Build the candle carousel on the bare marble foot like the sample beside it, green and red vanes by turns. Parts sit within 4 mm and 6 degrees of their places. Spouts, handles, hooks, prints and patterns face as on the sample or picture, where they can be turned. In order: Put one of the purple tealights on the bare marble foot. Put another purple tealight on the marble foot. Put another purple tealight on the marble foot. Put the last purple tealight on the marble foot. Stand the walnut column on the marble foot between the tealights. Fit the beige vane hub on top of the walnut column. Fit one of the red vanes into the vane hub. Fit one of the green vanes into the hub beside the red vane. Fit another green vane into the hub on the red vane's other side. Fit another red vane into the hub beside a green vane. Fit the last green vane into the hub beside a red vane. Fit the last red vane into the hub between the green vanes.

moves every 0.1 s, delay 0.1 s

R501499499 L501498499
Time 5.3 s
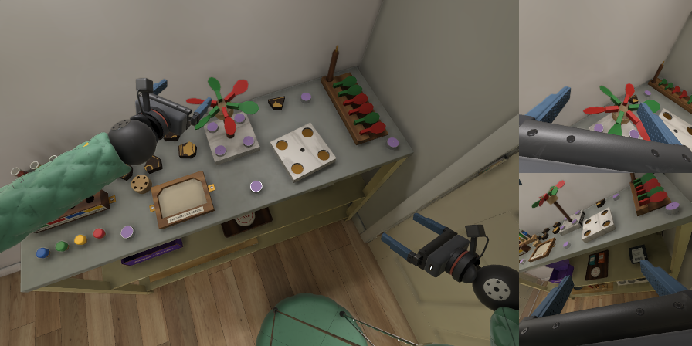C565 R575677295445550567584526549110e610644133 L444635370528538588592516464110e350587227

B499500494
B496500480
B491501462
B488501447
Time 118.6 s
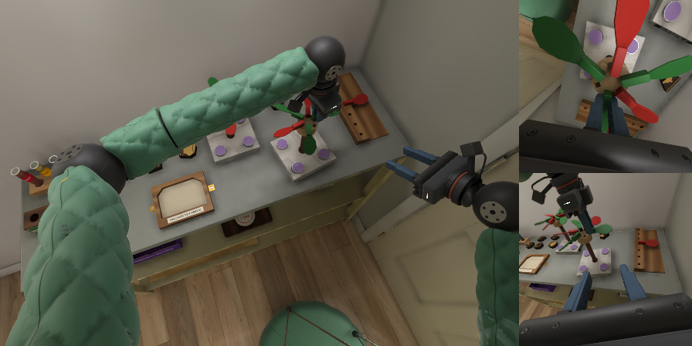C565 R569649330446547570579500561047e614682181 L528662367509599506452499588010e414611301

hold
hold
hold
L500499498
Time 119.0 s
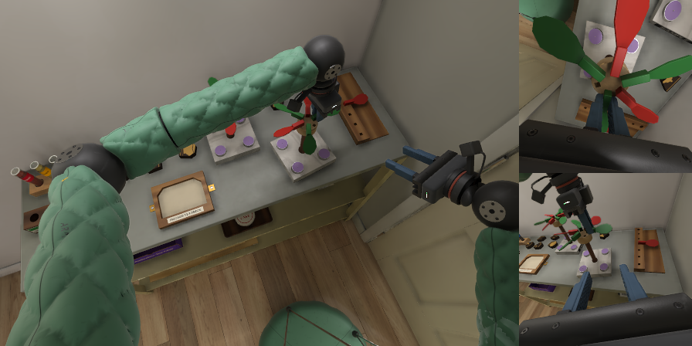C565 R568649330446547570579500561047e614682181 L528662368510599506452500587010e414611301

hold
L500499498500500501515
L500499499499500501500
L500499499
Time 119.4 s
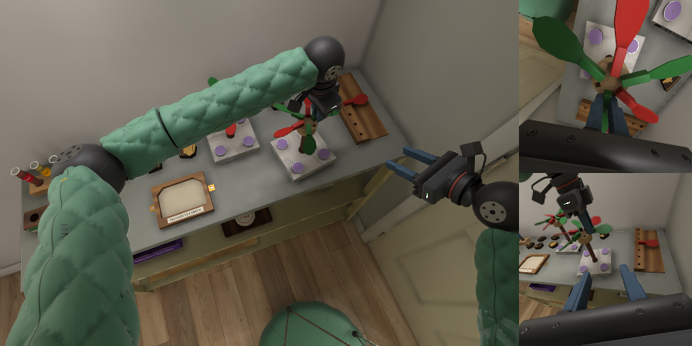C565 R568649330446547570579500561047e614682180 L528662367509599506452499588019e414611301

hold
hold
hold
L501492499
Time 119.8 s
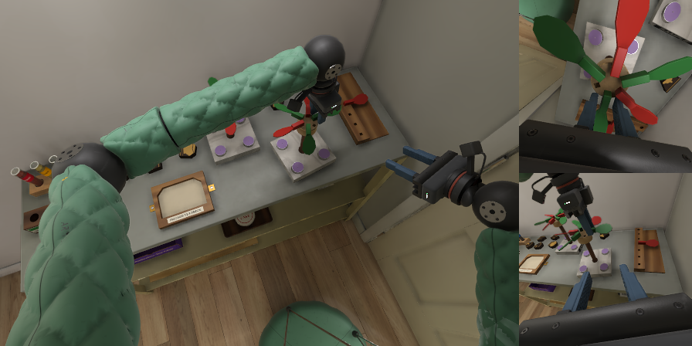C565 R568649330446547570579500561047e614682180 L528662368509599505452500588025e414611301

L501485499
L502483500
L504485501500501500500
L509484506500503501500
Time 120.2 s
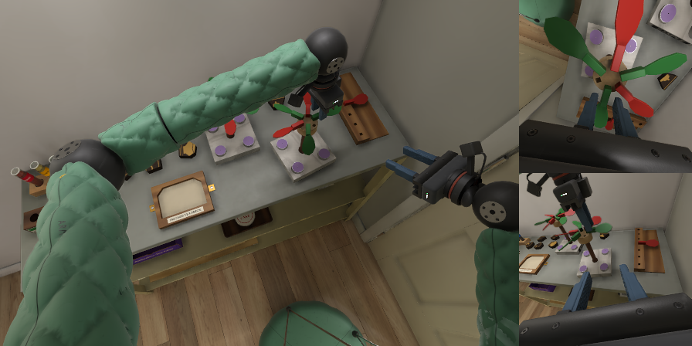C565 R568649330446547570579500561047e614682180 L528657368509599505452500588025e414610302

L516483513499504502500
L526487522498505504500
L533493529497506505500
L536502532498506506500
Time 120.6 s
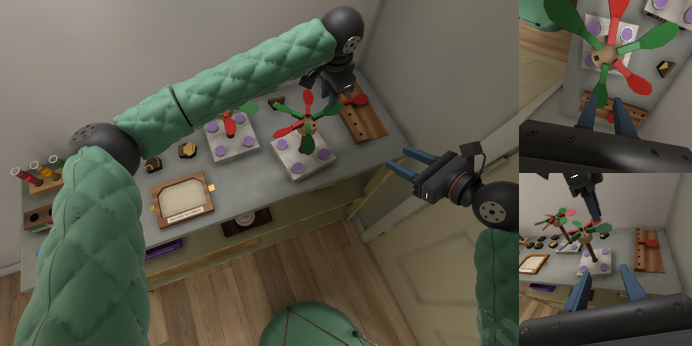C565 R568649330447547570580500561047e614682180 L536652375506600502457500590025e422606309

L533513531498506505500
L529526529499505504500
L525535529500503503500e548503512
L521542527500502502500
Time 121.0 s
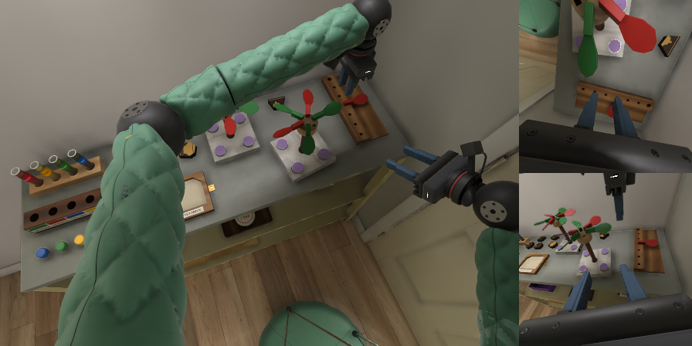C565 R569649330446547570580500561047e614682180 L549659389499600499464501593025e442604318

L518544525500502502500
L517546523
L516544522501501501500
L514544520
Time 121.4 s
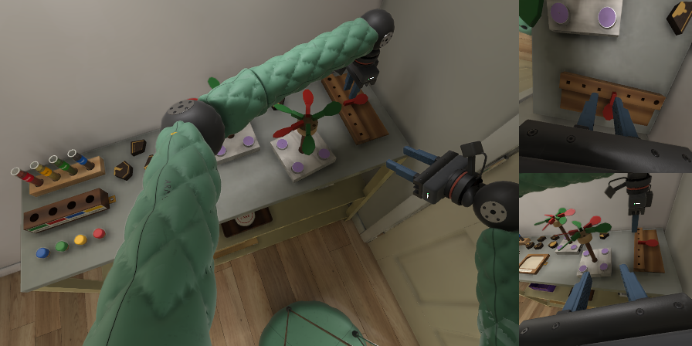C565 R569649330446547570580500561047e614682180 L557678400496600497466501594025e460607320

L511541518
L508535514
L505525510
L502513504e521500500
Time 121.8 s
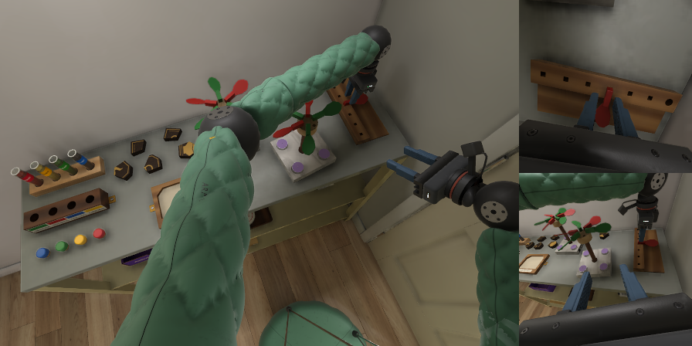C565 R569649330446547570580500561047e614682180 L562694407496600497467501594025e476612320

hold
hold
hold
hold
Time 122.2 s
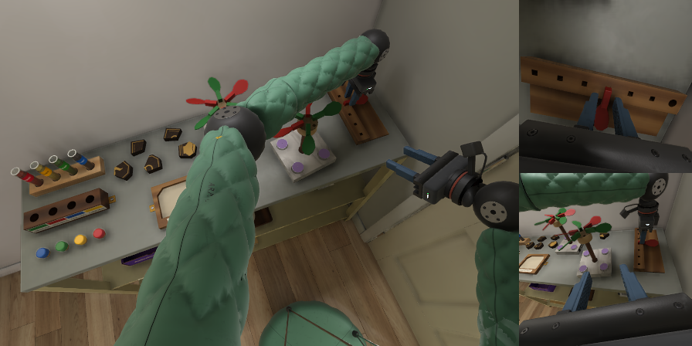C565 R569649330446547570579500561047e614682180 L562696408496600498467500594025e479612320

hold
L499498499
L498498499
hold
hold
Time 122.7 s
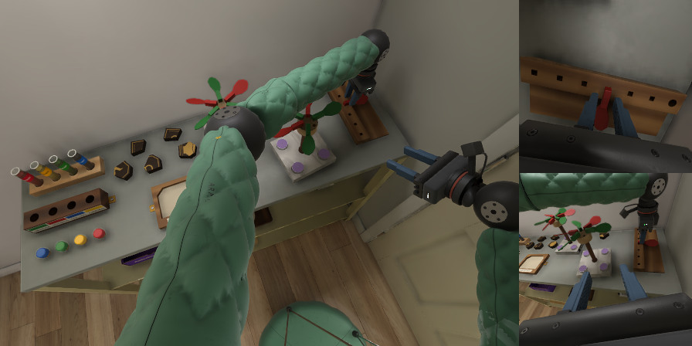C565 R569649330446547570579500561047e614682180 L562696408496600498467500594025e479612320

hold
L499507499500501500500
L499514500
L500511499500501499500
hold
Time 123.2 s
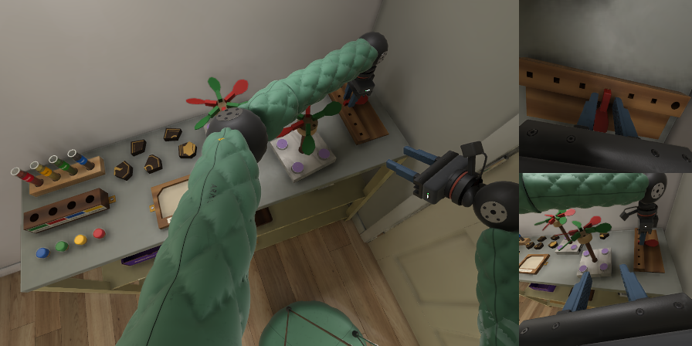C565 R569649330446547570579500561047e614682180 L562700409496600498468500595025e480613319

L498498499
hold
hold
hold
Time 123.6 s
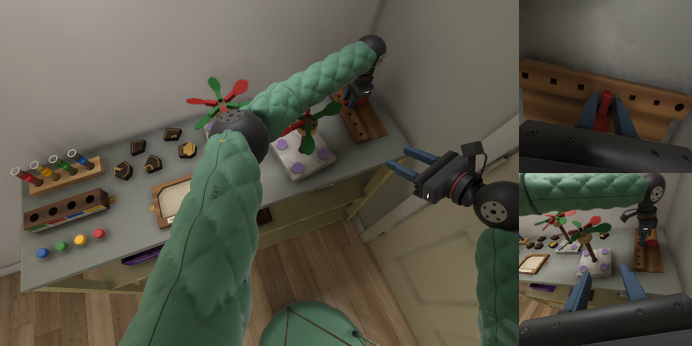C565 R569649330446547570579500561047e614682180 L562701409497600498468501595025e480613319

L500498499501500500475
hold
L499498498500500500500
hold
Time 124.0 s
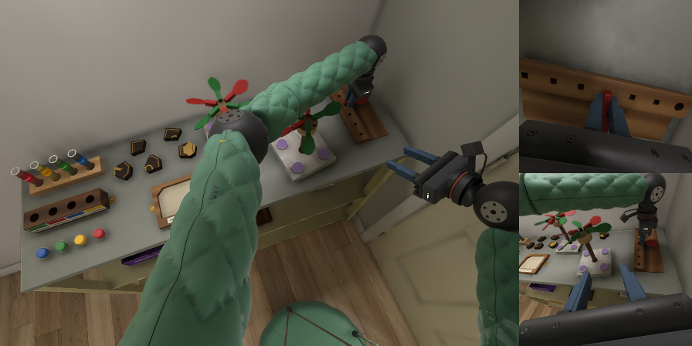C565 R569649330446547570579500561047e614682180 L562701409497600499468500595011e480614319

hold
hold
L499491499
L500483499
L500477499
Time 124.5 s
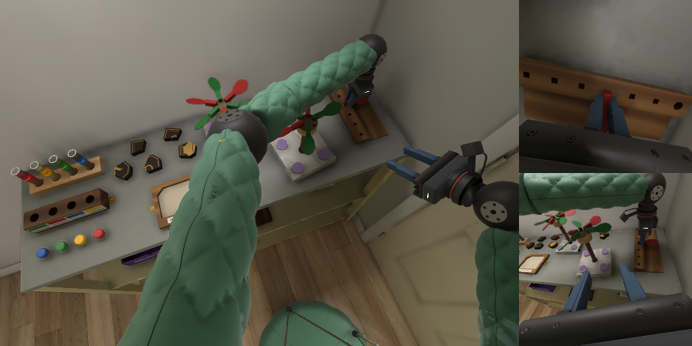C565 R569649330446547570579500561047e614682180 L562699409497600499468500595010e480613319

L499478497
L494476494500502500500
R499499499 L490470490500504501500
L485461486500506501500e474487505
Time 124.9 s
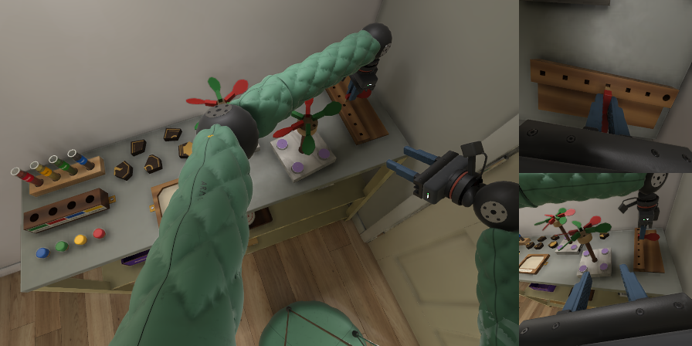C565 R569649330446547570579500561047e614682180 L561690407496600499470500595010e475611320

L482453481499507500500e467483506
L479448477499509500500
L478448475499510500500
L477448472499512500500
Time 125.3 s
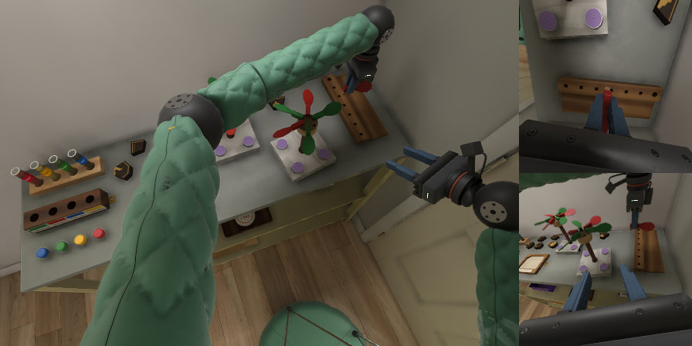C565 R569649330446547570579500561047e614682180 L554671399496600500481500598010e459605322

L477452469499514500500
L476455464500517500500
L475461460499519499500e460485494
L476472457499521498500e460489491
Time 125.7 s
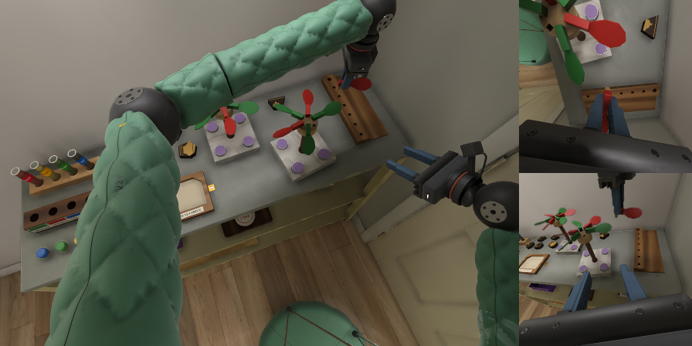C565 R569649330446547570579500561047e614682180 L545652386496600501502499600010e441598320

L476482455499523498500e461493488
L476495455498524498500
L475503458498524498500
L478512467498520498500
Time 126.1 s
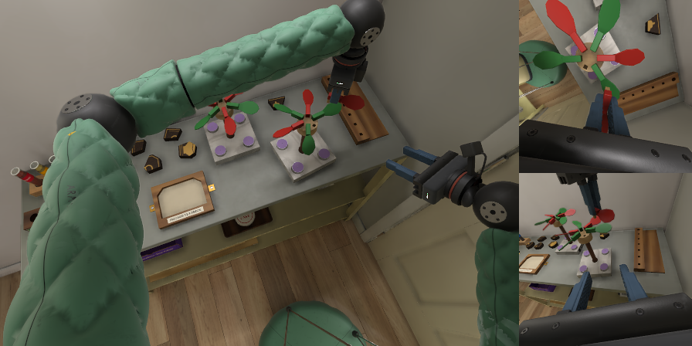C565 R568649330446547570579500561047e614682180 L535646368499600501534500594010e424595315

L481518477499516499500
L486519486499511500500
L490516492500507500500
L496509496
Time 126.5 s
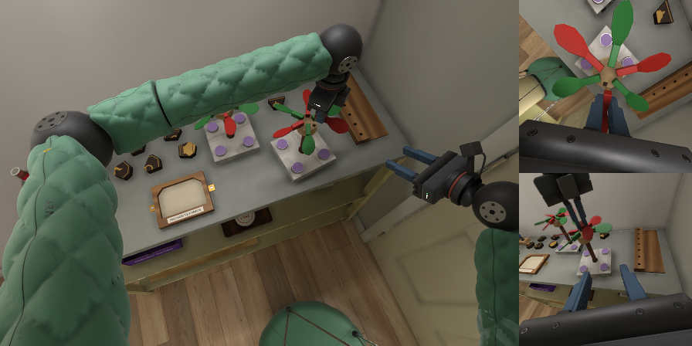C565 R568649330446547570579500561047e614682180 L528653360500600499553500585010e414597308

hold
hold
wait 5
L501500499
L502502499500501499500
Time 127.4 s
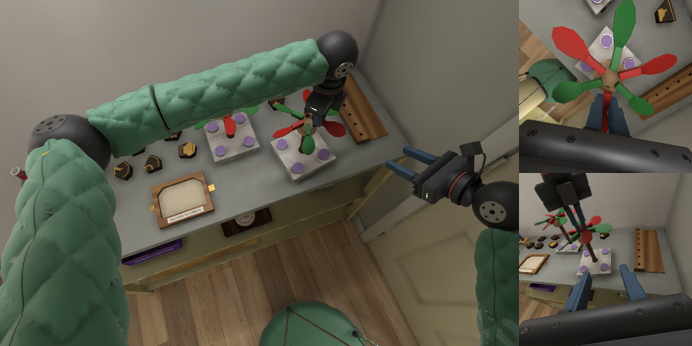C565 R568649330446547570579500561047e614682180 L527655359501600500554500584010e412598307

L502503498
L501504498
L501504499
L501504499
